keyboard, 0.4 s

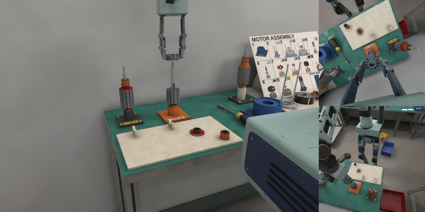R 42 122 779, 0 100 0, -99 0 -16, 49. Base. Camera 362, -1 38 92, 100 4 0

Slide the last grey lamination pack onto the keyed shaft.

> f11 w1 x10
